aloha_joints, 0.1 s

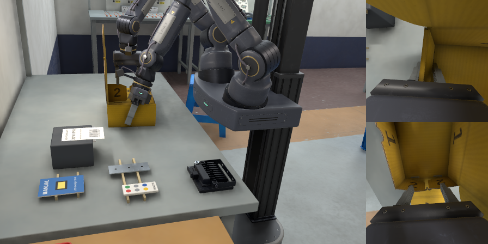R joints 0 37 16 106 -40 50 -45, 447 -133 92, 1 0 -100, 100 -4 1, 70. L joints -55 62 -43 112 -17 10 39, 479 103 27, 40 22 -89, -4 -96 -26, 29. Torso joints 510. Base. Camera 623 1189 523, -28 -87 -41, -96 28 6
[-0.958, 1.088, -0.754, 1.955, -0.290, 0.175, 0.680, 0.26, -0.007, 0.651, 0.272, 1.843, -0.693, 0.869, -0.791, 0.63, 0.510, 0.000, 0.000, 0.000]

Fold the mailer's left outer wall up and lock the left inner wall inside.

[-0.973, 1.145, -0.770, 1.956, -0.277, 0.124, 0.708, 0.22, -0.002, 0.658, 0.273, 1.839, -0.686, 0.875, -0.797, 0.63, 0.508, 0.000, 0.000, 0.000]
